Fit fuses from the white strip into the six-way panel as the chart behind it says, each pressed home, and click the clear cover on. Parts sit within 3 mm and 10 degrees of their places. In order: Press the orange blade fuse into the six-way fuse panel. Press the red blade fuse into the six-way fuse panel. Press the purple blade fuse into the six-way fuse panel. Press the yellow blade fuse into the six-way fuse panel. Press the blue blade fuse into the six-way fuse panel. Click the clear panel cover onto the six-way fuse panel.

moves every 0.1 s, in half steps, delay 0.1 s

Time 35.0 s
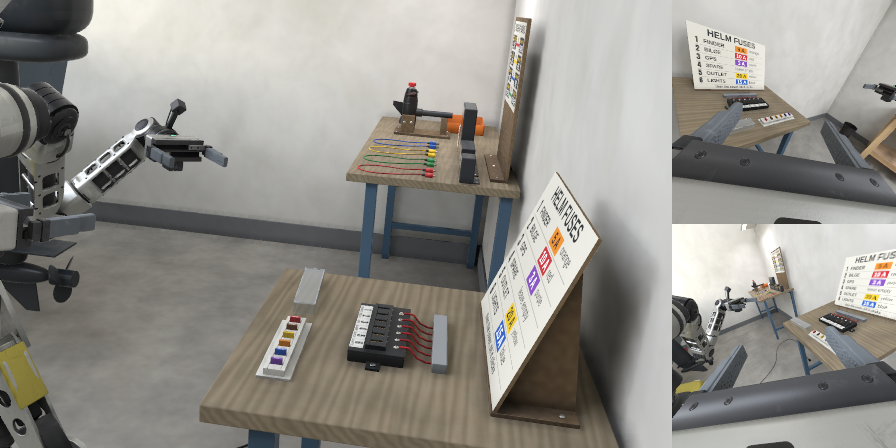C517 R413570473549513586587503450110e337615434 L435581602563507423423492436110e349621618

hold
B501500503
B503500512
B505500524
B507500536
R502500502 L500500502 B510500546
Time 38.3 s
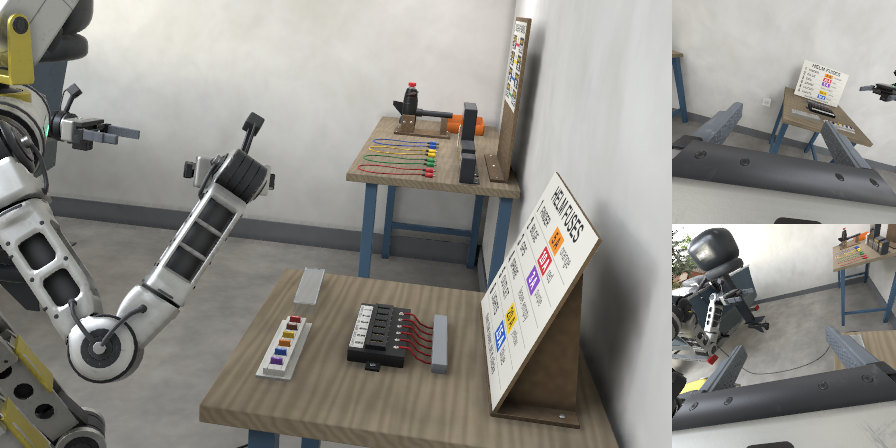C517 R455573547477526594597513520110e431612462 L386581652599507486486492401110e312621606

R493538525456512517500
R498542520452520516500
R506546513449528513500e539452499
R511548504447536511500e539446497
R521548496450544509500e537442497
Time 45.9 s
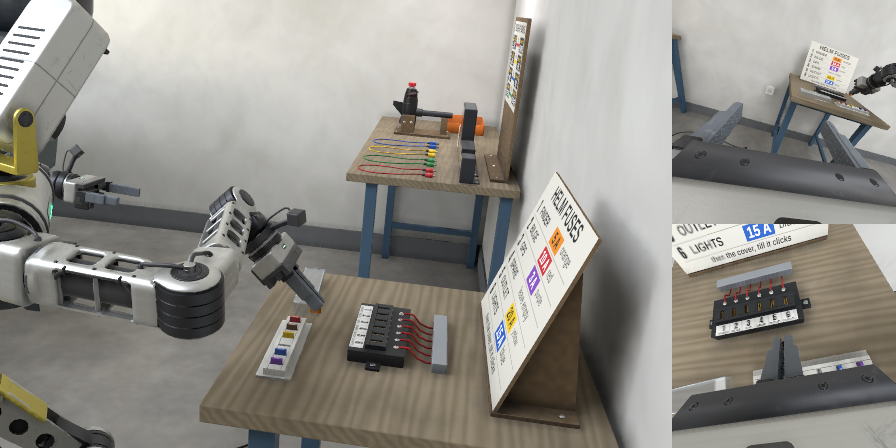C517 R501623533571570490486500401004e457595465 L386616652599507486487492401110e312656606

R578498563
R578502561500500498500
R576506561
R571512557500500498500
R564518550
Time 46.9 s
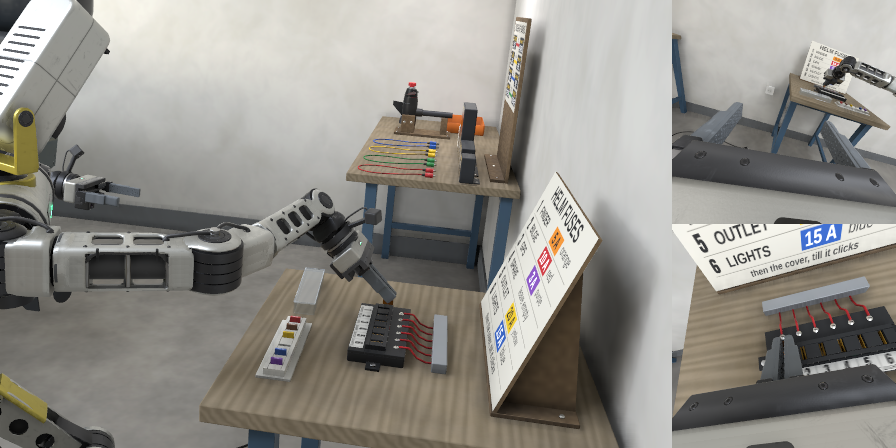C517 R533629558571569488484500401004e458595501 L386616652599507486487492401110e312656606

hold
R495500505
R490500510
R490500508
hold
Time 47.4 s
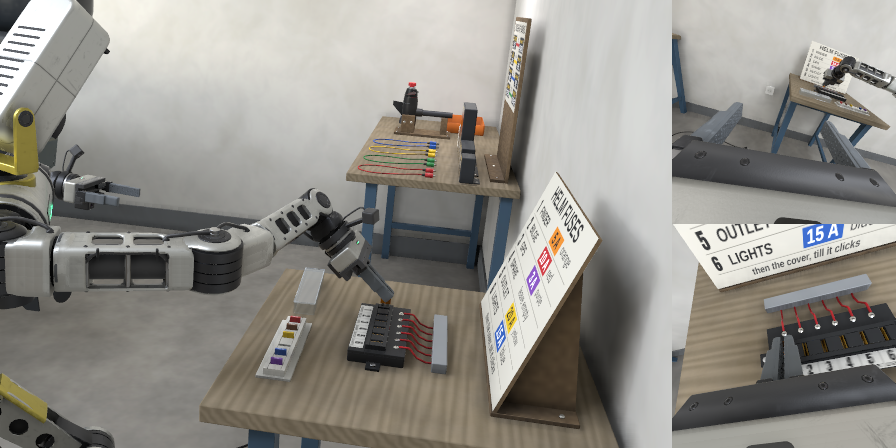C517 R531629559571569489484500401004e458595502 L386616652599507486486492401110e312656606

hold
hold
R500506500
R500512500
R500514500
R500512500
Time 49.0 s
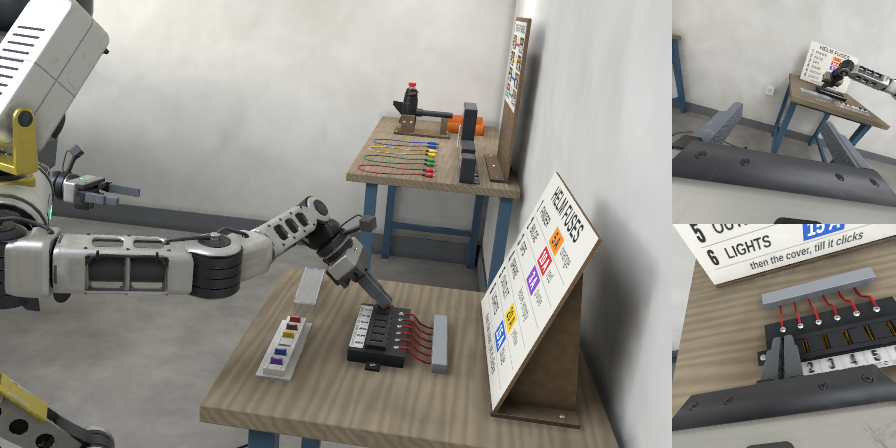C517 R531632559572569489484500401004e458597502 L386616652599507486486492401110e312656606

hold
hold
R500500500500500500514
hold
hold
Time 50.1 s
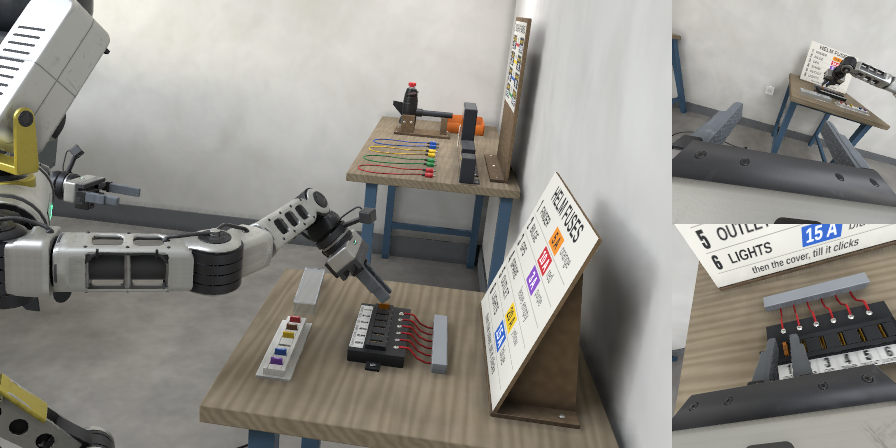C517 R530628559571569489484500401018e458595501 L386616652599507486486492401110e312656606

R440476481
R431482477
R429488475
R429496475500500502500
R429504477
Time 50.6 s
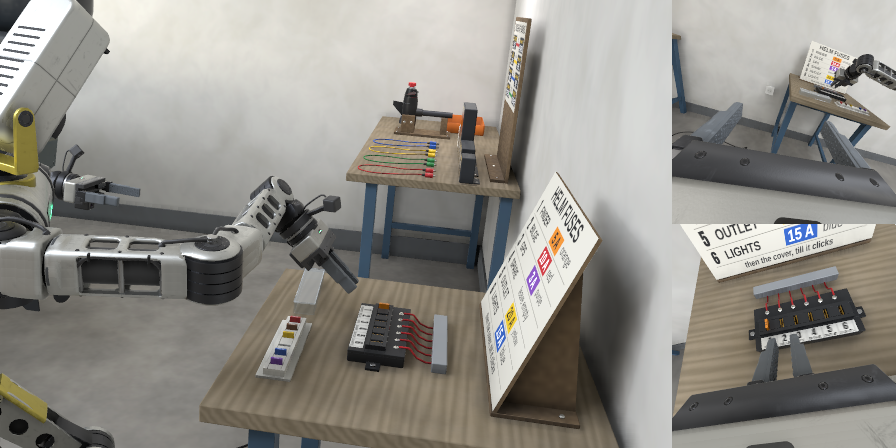C517 R512623553572569490486500401018e460594489 L386616652599507486486492401110e312656606

R427514477e500496467
R427524477e497480471
R435532478500500502500e498478477
R446538482500498502500e499494486
R466532488e500502490 Le499502504
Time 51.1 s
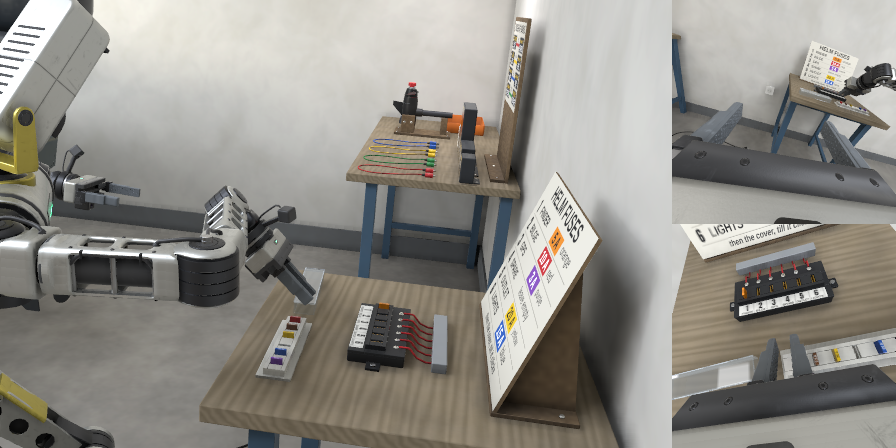C517 R494628547572569490487500401018e459591481 L386616652599507486486492401110e312656606

R485518495
hold
hold
hold
R500512500
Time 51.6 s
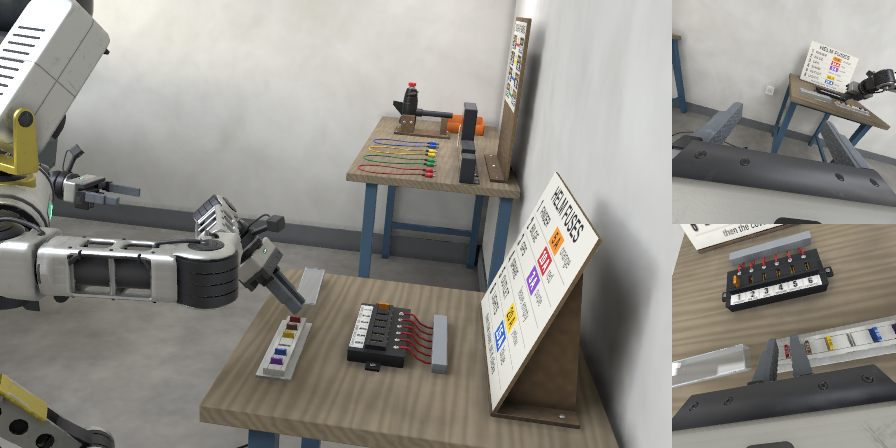C517 R491631546571569491487500401018e459591479 L386616652599507486486492401110e312656606

R500524500
R500524500
R500514502
R500506500
R500502500
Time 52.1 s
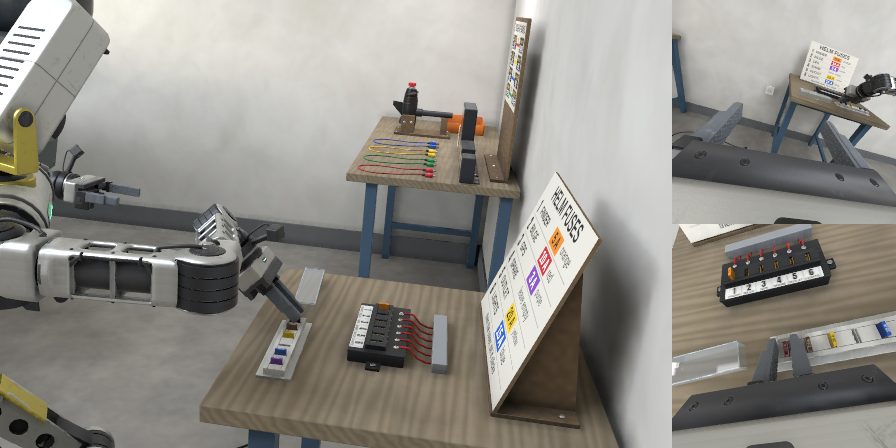C517 R491635546571570491487500401018e459594479 L386616652599507486486492401110e312656606

hold
hold
R500500500500500500482
hold
hold
hold
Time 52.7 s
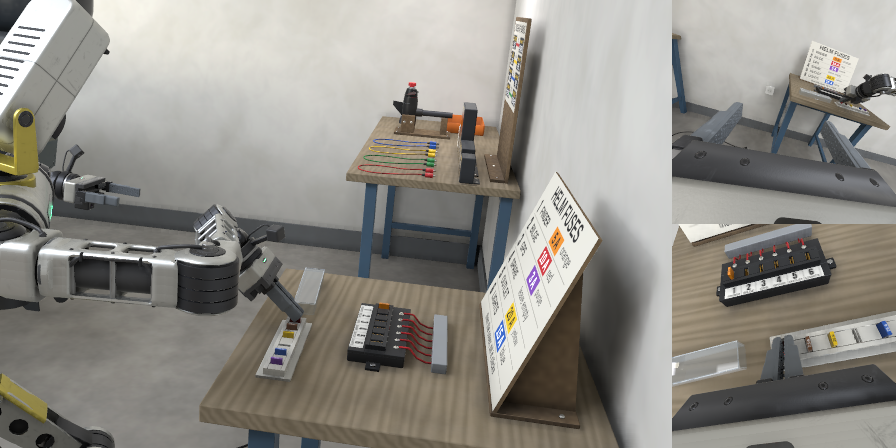C517 R491636546571570491487500401004e459594479 L386616652599507486486492401110e312656606

R500496500
R500488500
R500478500
R500472500
R510468502
R526466503
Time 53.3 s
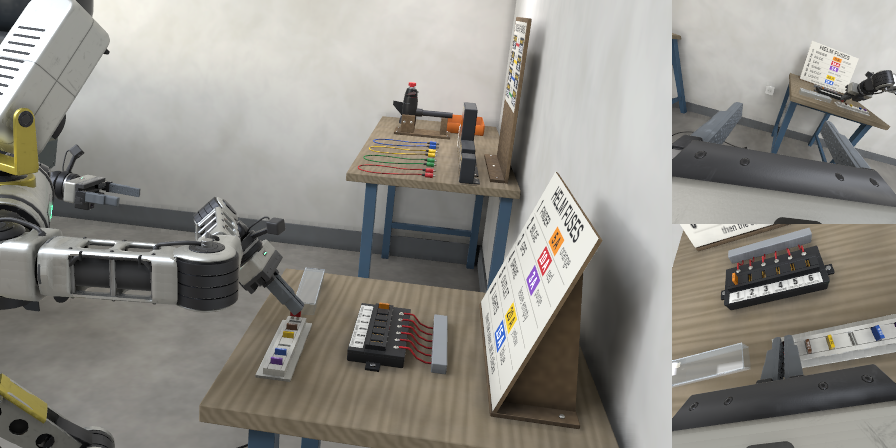C517 R491631546571570491487500401004e459592479 L386616652599507486486492401110e312656606

R546468506500502500500
R559472511
R567478512
R569486510
R569494510500500498500
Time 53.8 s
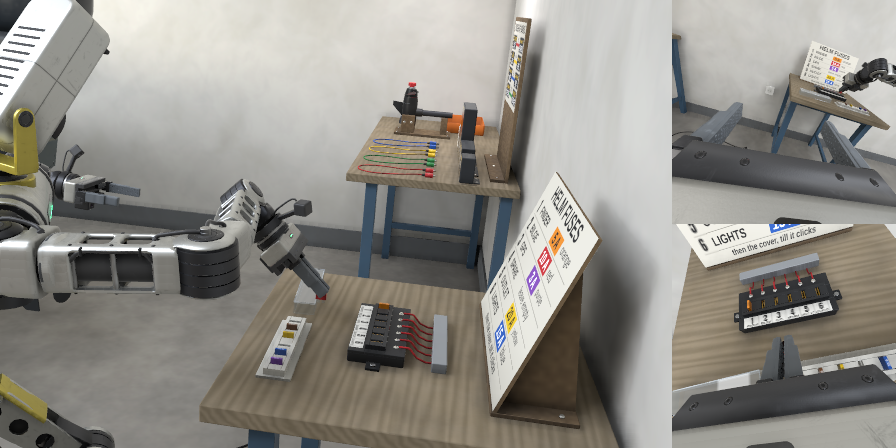C517 R503624548571570490486500401004e459588482 L386616652599507486487492401110e312656606

R569500512
R571510511
R571518511500502498500
R563524509
R549526509
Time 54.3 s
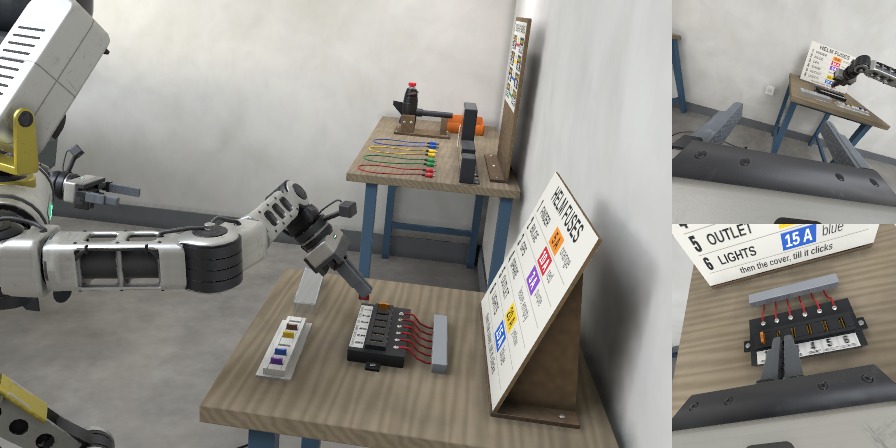C517 R523625551571570489485500401004e460589489 L386616652599507486487492401110e312656606

R533522506
hold
hold
R500500500
hold
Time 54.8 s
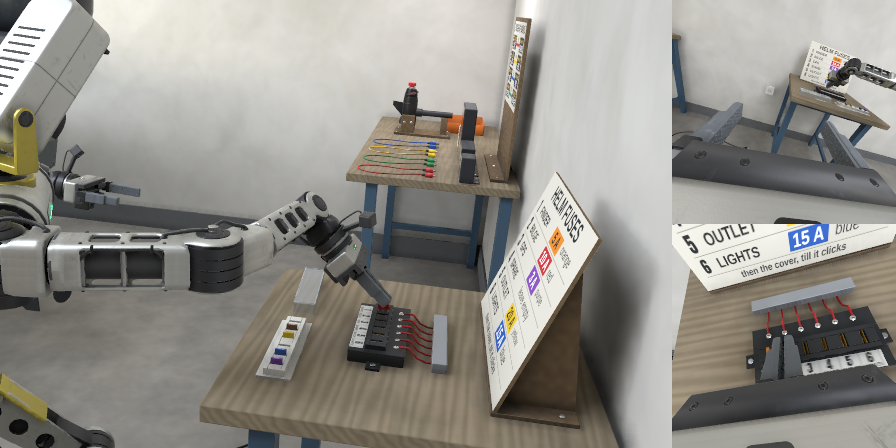C517 R530629552571569489485500401004e459592493 L386616652599507486486492401110e312656606

hold
R500506500
R500514500
R500516500
R500514500
R500518500
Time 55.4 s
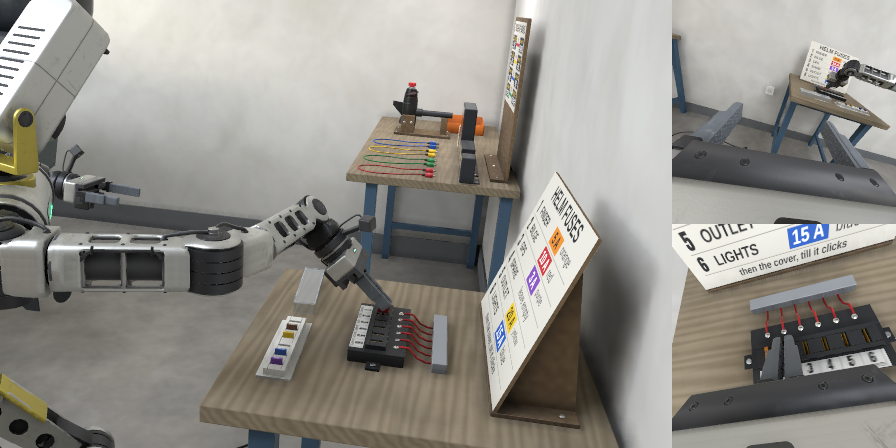C517 R530630552572569489484500401004e459593494 L386616652599507486486492401110e312656606

R498522500
R498530500
R498534500
R500530500
R500526500
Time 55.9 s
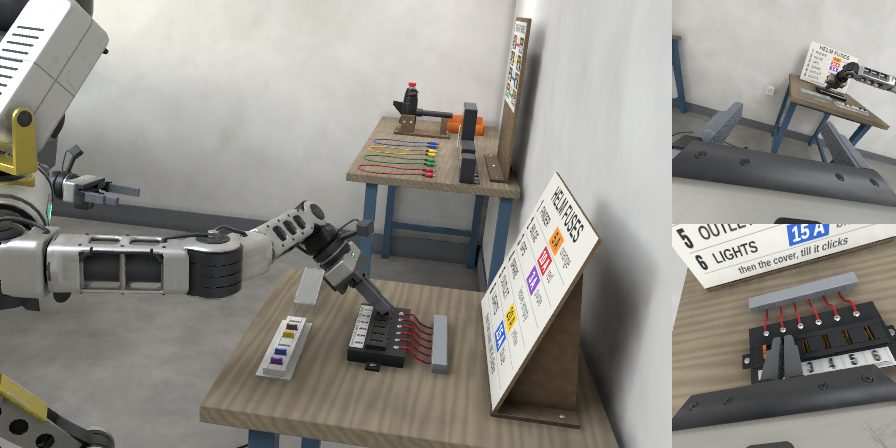C517 R530632552573568489484500401004e459594493 L386616652599507486486492401110e312656606

R500514500
R500504500
R500500500
hold
R500500500500500502500
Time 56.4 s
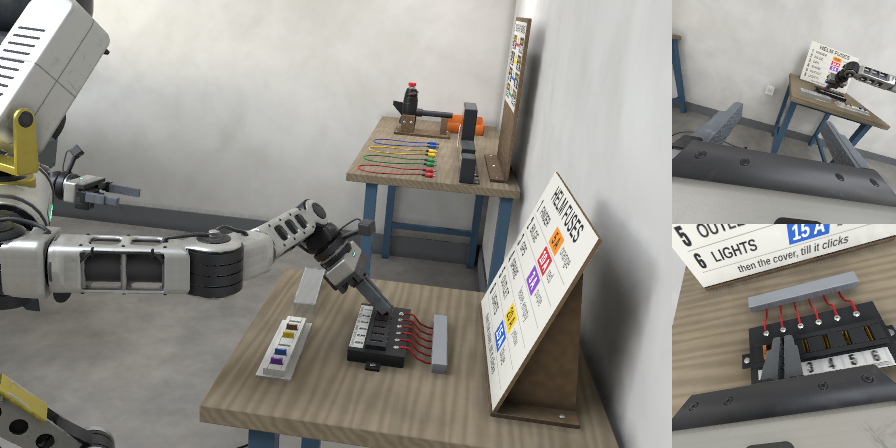C517 R530632552571569489485500401004e459594493 L386616652599507486486492401110e312656606

hold
hold
R500500500500500500514
hold
hold
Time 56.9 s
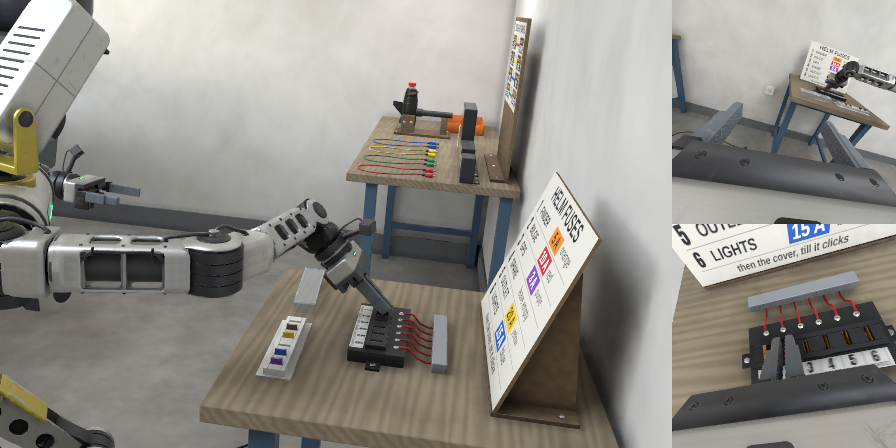C517 R530632552571570489485500401018e459594494 L386616652599507486486492401110e312656606

hold
R500498500
R500488500
R498476498
R490470490
R480470478
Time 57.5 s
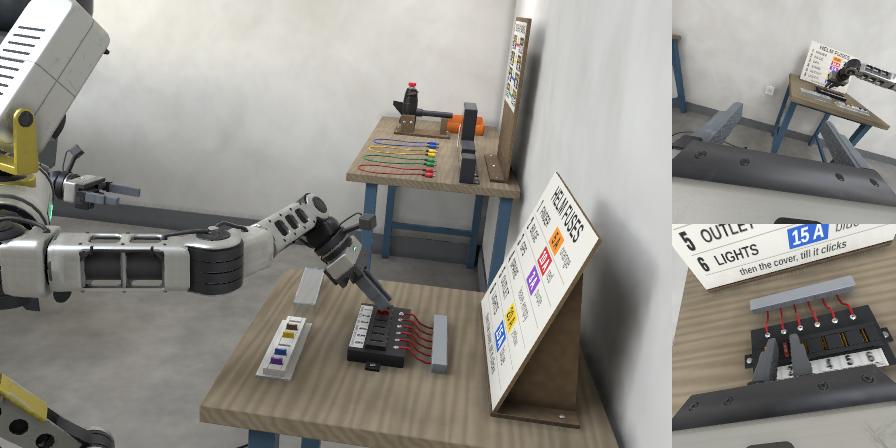C517 R530629552571570489485500401018e459592493 L386616652599507486486492401110e312656606

R466474463e501482449
R454478453e498480435
R443484443
R438492436500498500500
R435496433
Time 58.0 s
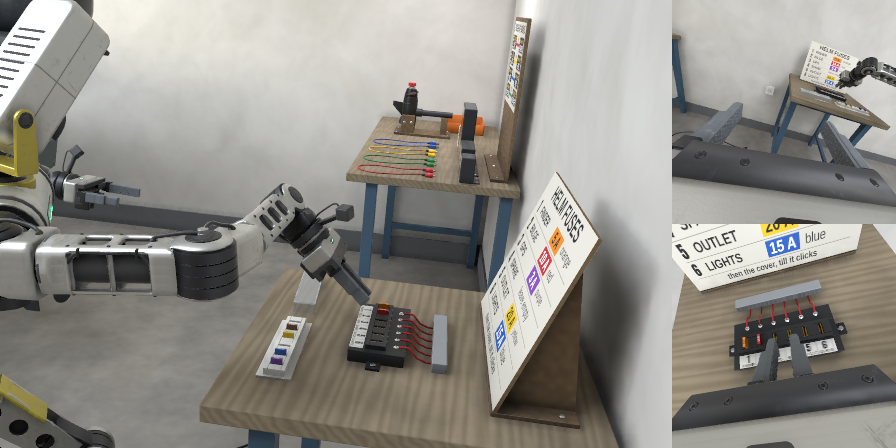C517 R518623540571569489485500401018e459588479 L386616652599507486486492401110e311656606

R435500433
R435502433
R435502433500500502500
R435506433
R434510435
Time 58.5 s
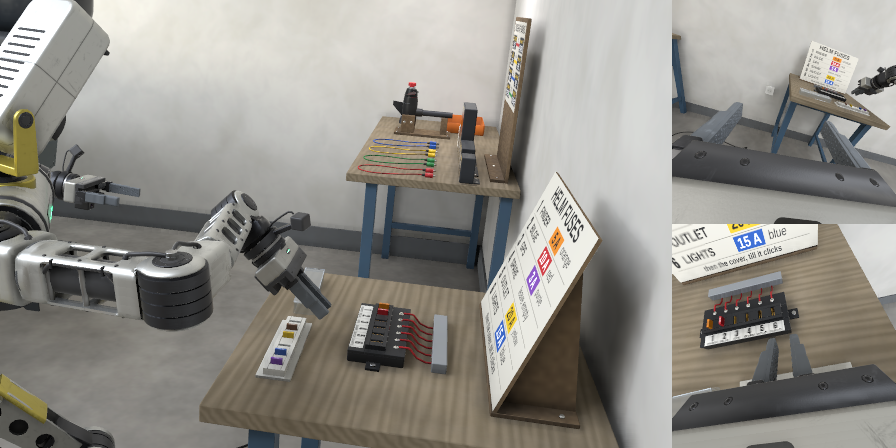C517 R500622522572569490486500401018e454589457 L386616652599507486486492401110e311656606

R440520440e465502437
R448528448e467506447
R460534460
R473536471500500502500
R487522483
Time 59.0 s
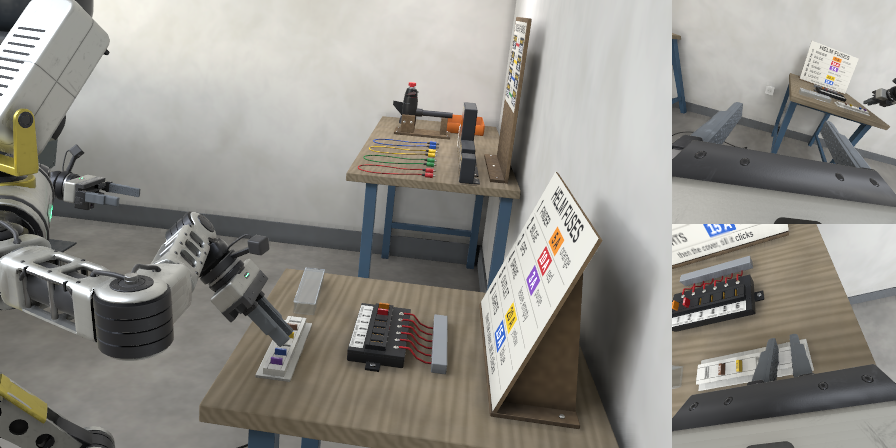C517 R486630507571569490486500401018e444592440 L386616652599507486486492401110e311656606

R495508495
hold
hold
R500512500
R500524500
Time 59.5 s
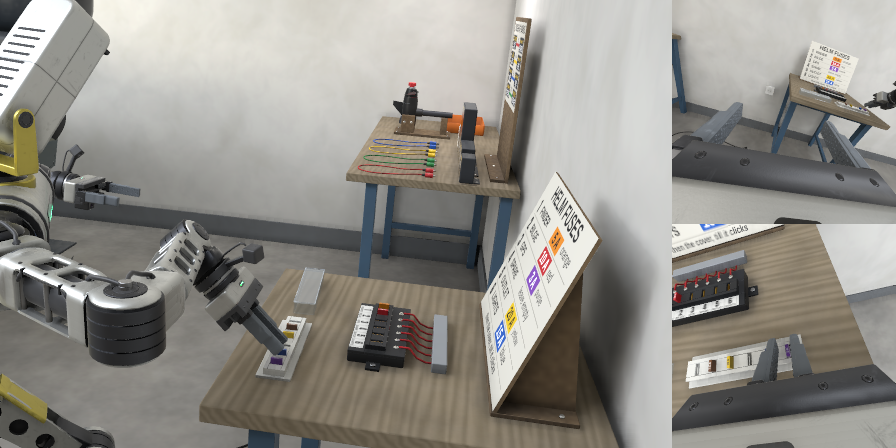C517 R485631506571570490486500401018e443592440 L386616652599507486486492401110e311656606

R500524500
R500516500
hold
hold
hold
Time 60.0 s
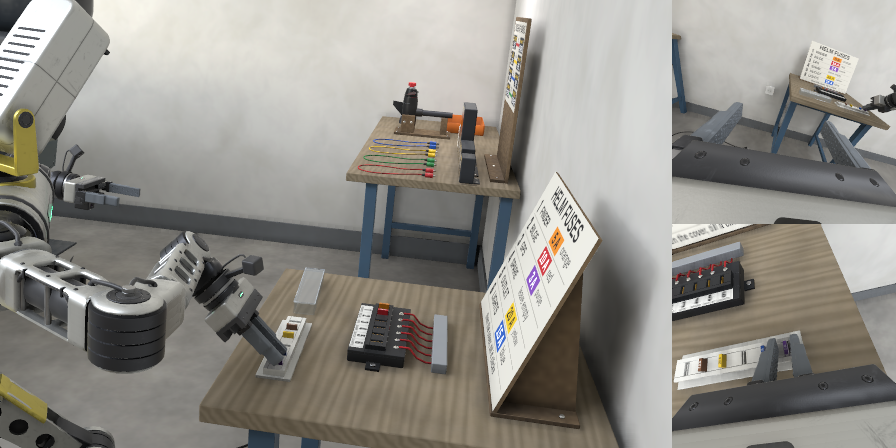C517 R485636506571570490486500401018e443594440 L386616652599507486486492401110e311656606

R500500500500500500482
hold
hold
hold
R502496500
R500490500
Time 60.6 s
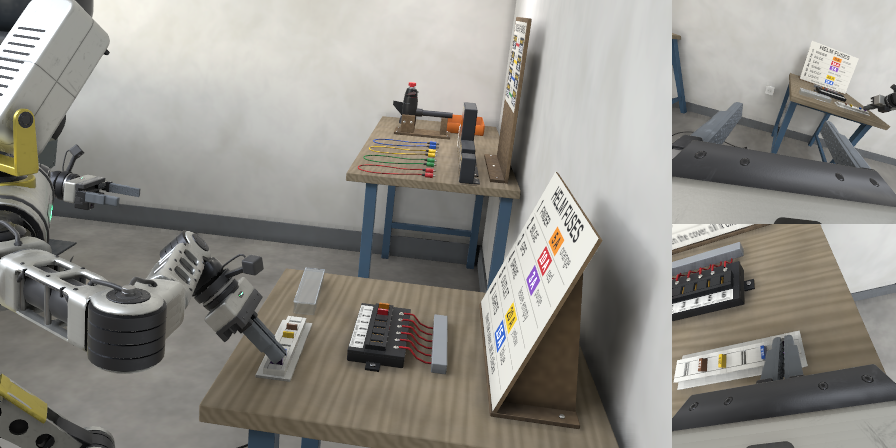C517 R485635506571570490486500401004e443594440 L386616652599507486486492401110e311656606

R500480500
R500470500
R509466508
R521466518
R535468531
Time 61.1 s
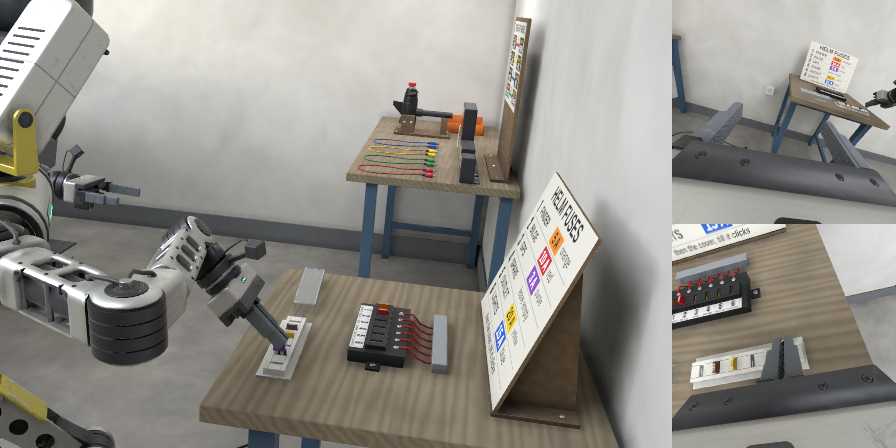C517 R486629508571570490486500401004e444592440 L386616652599507486486492401110e311656606

R547472541
R554480548e531482552
R556486551
R556490549500502498500
R556496549
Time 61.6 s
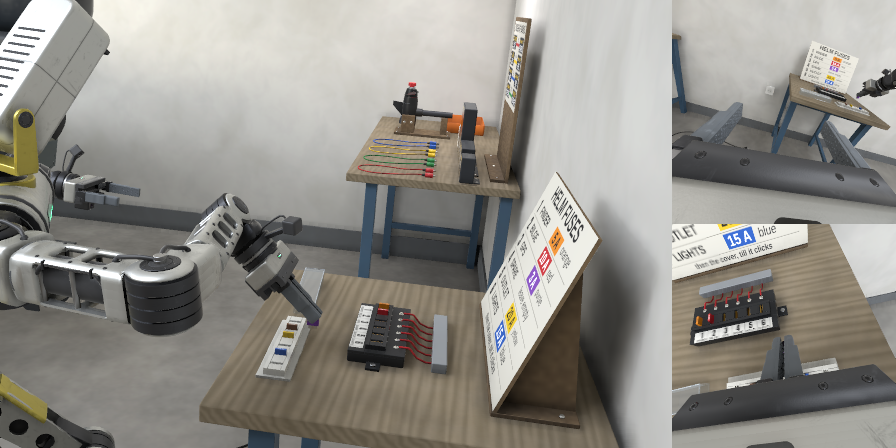C517 R500623520571570490486500401004e451588452 L386616652599507486487492401110e311656606

R556500549
R556500551
R554502550
R554506548
R556512549
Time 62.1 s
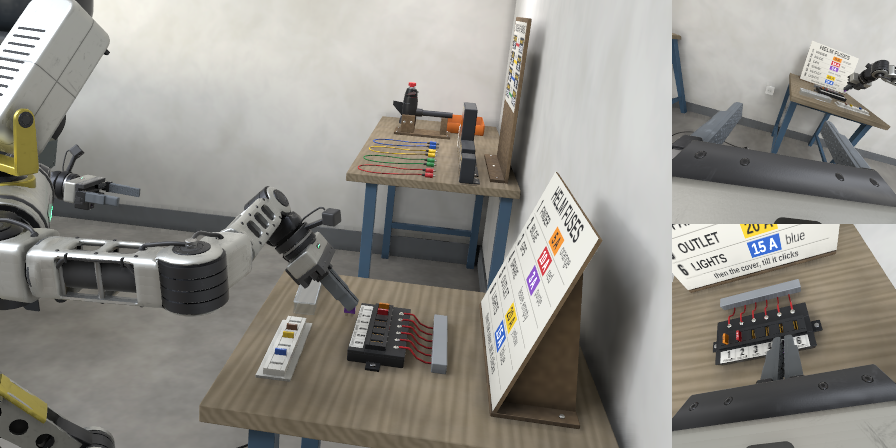C517 R515623533571570489485500401004e457588468 L386616652599507486487492401110e311656606

R556516549
R551522546
R540528536
R526524523
R512512510500500500500
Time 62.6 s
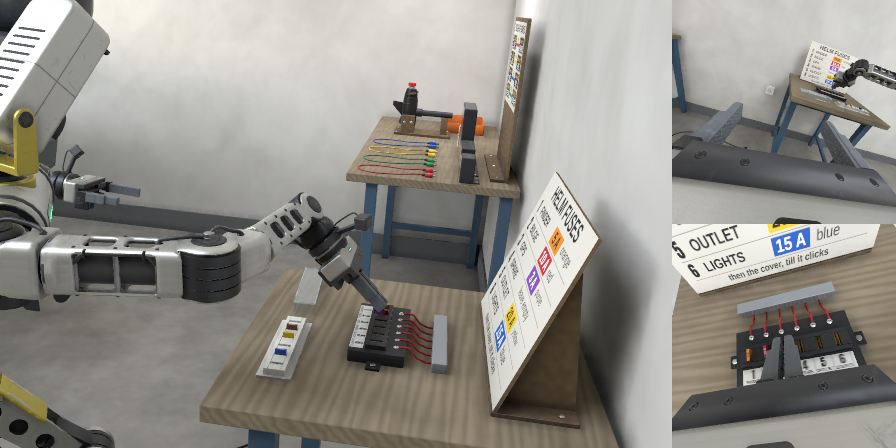C517 R528628545571570489485500401004e460591484 L386616652599507486487492401110e311656606

hold
hold
hold
R500506498
R500512498
R500514498
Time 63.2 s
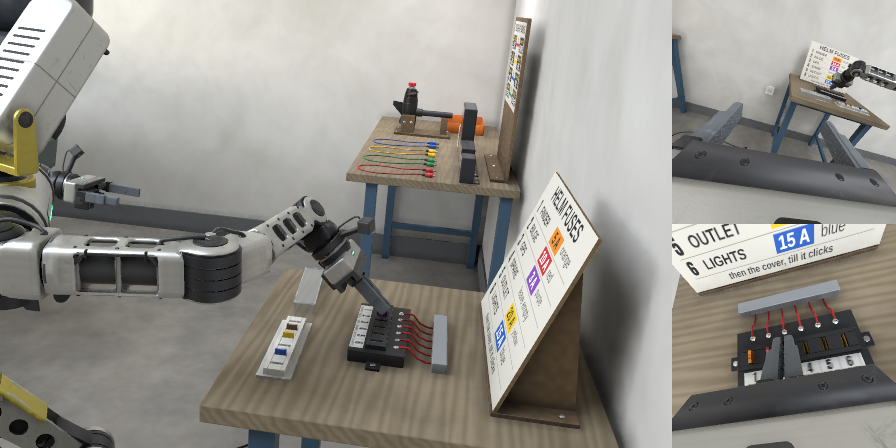C517 R529630545571570489485500401004e460592486 L386616652599507486486492401110e311656606

R498512500
R498518500
R498524500
R498530500
R498534500
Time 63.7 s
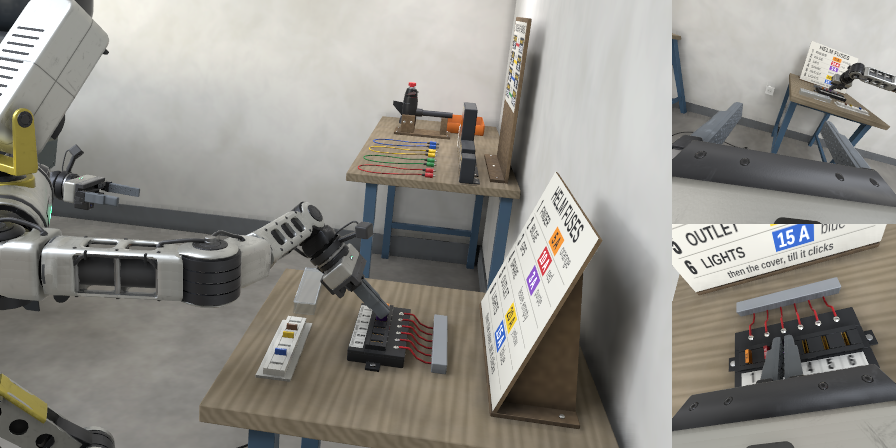C517 R529631545572568489485501401004e460593485 L386616652599507486486492401110e312656606

R498528500
R500526500
R500514500
R500502498
R500500500
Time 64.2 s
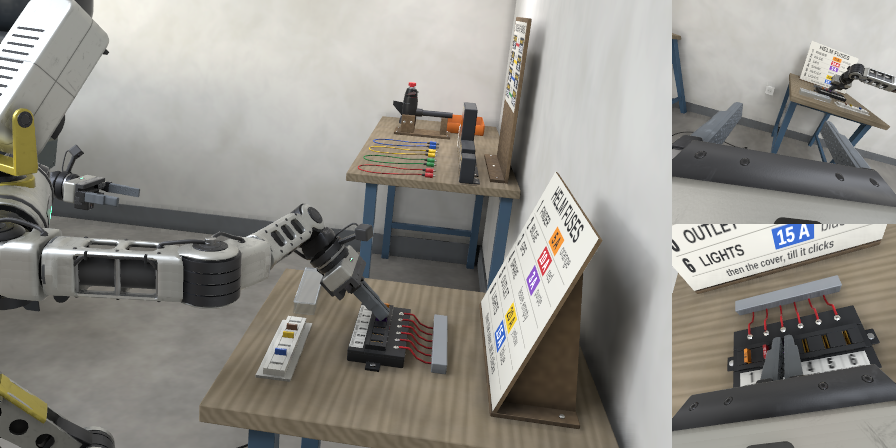C517 R529632545572569489485500401004e460594486 L386616652599507486486492401110e312656606

hold
hold
hold
R500500500500500500514
hold
hold
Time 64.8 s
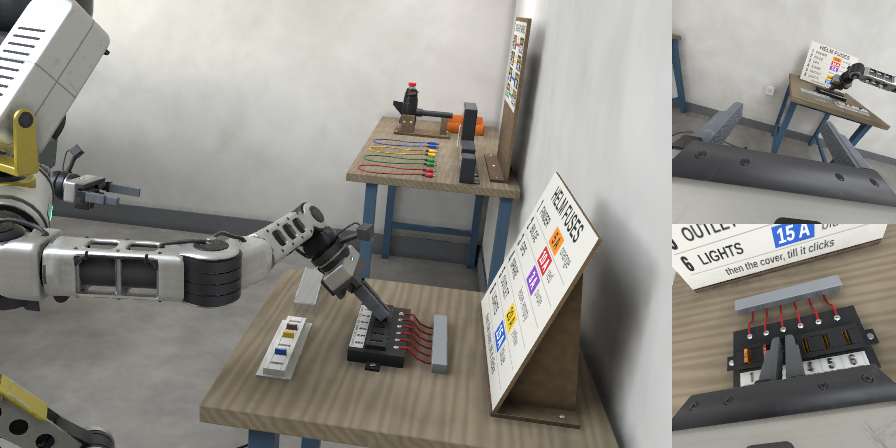C517 R529632545571570489485500401018e460594486 L386616652599507486486492401110e311656606

hold
R500492500
R500480500e500486500
R491472496e499480492
R474472489e498478477
R455474482e498484467
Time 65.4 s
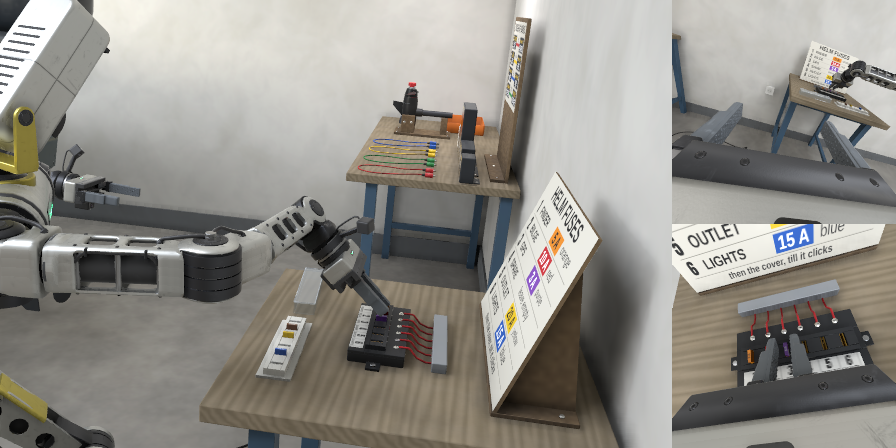C517 R528628545571570489485500401018e460591485 L386616652599507486486492401110e312655605

R439476477
R431480475
R430488473
R430496473
R428504473500498500500
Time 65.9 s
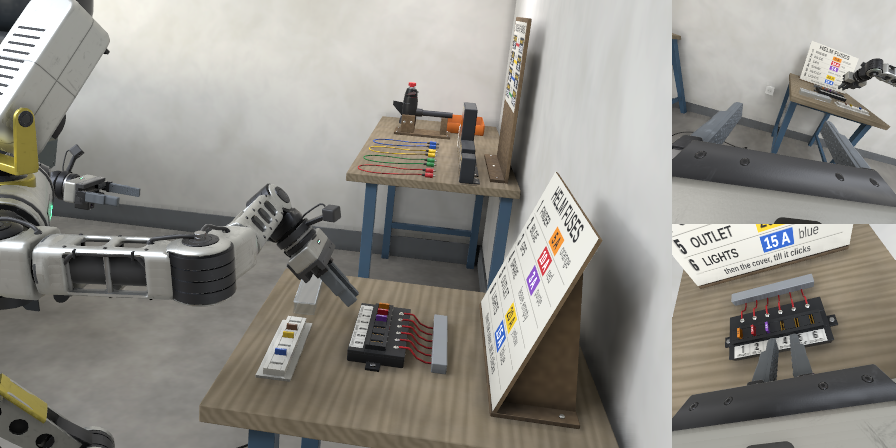C517 R512623539571569490485500401018e459588474 L386616652599507486486492401110e312656606

R427514475
R428522473
R435530476
R447536480
R466530488
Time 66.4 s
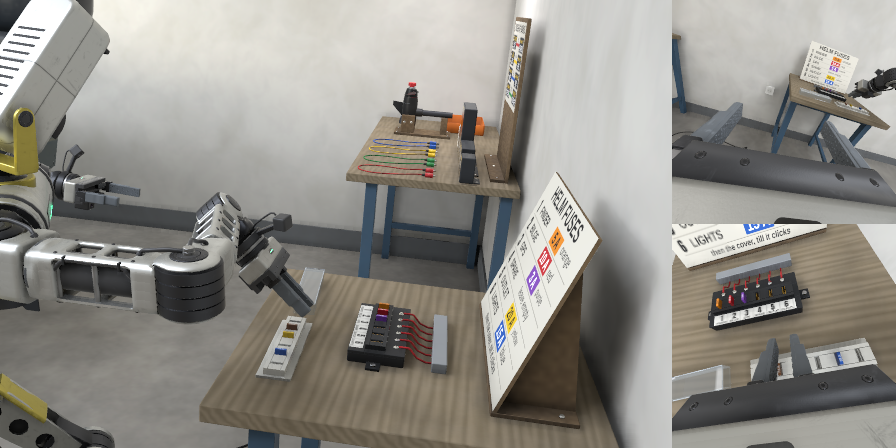C517 R491628531572569490486500401018e456592464 L386616652599507486486492401110e312656606

R485516495
hold
hold
hold
R500512500e500498500
R500524500
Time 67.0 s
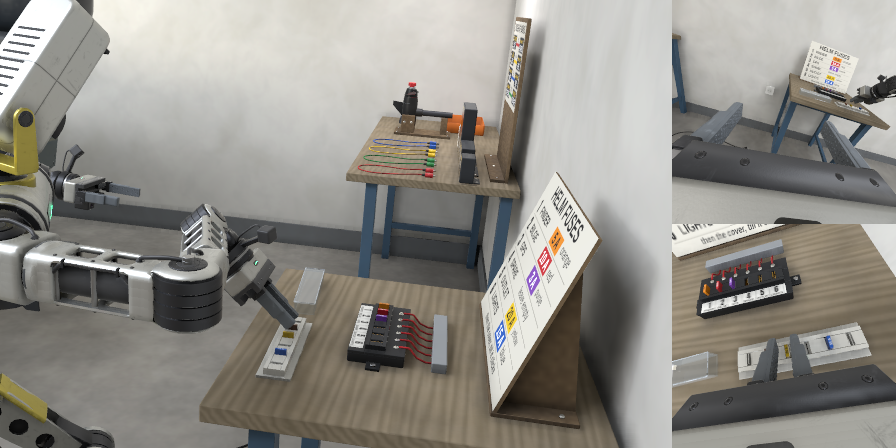C517 R488631530571569490486500401018e456593464 L386616652599507486486492401110e312656606

R502522500500498500500
R500516500
R500508500
hold
hold
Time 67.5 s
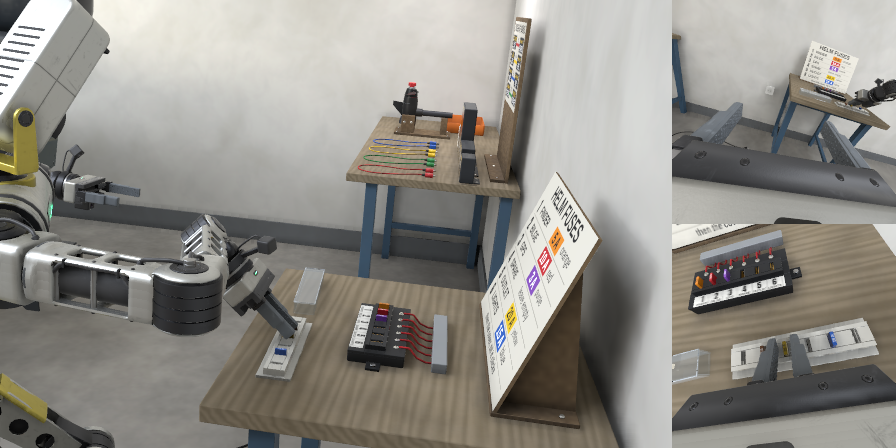C517 R488635530571569491487500401018e456594463 L386616652599507486486492401110e312656606

hold
R500500500500500500482
hold
hold
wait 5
R500496500
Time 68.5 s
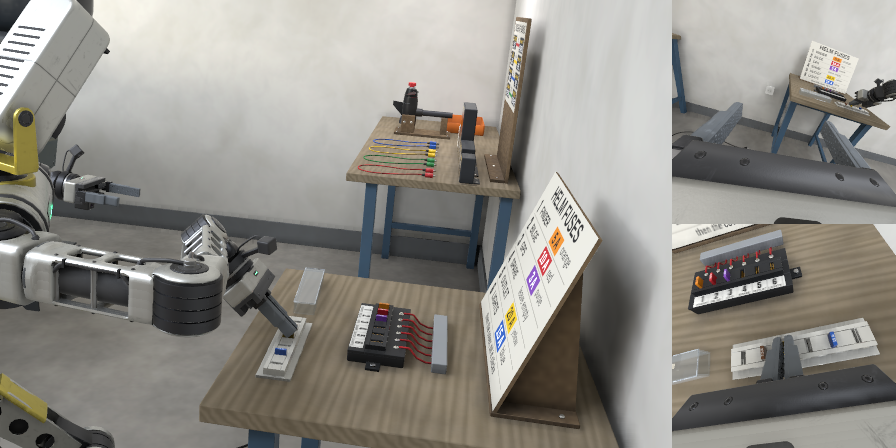C517 R489636530571569491487500401004e456594463 L386616652599507486486492401110e312656606

R500488500
R500478500
R500472500
R508468499
R526466501
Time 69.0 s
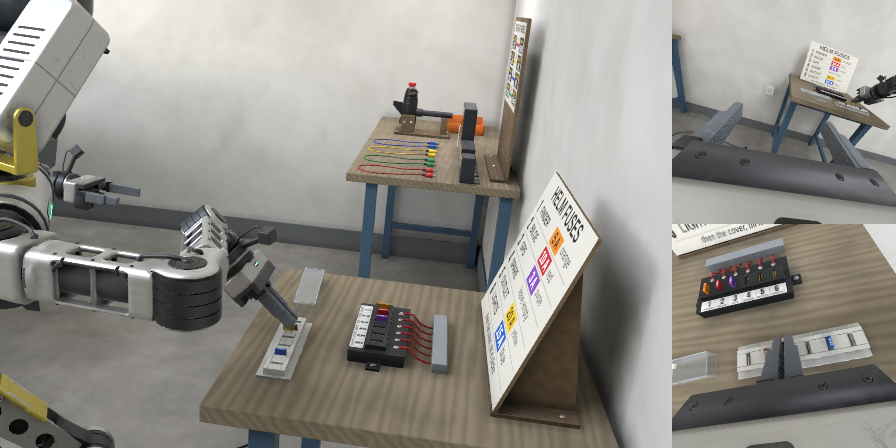C517 R489631530571569491487500401004e456592463 L386616652599507486486492401110e312656606

R544468502500502500500
R558472502
R564478503
R567486502500500500500
R567494502
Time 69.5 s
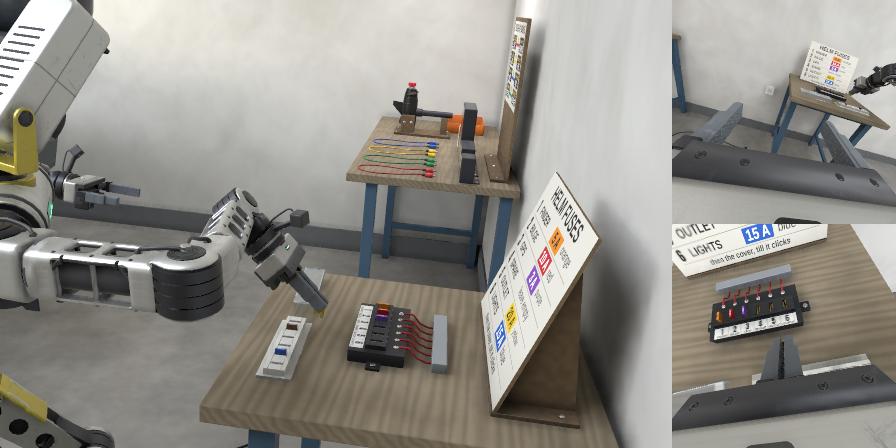C517 R503623531571570490486500401004e456589464 L386616652599507486486492401110e312656606

R567502502
R566510504500502498500e505502517
R566516504e505502519
R560522503
R551526501500500500500
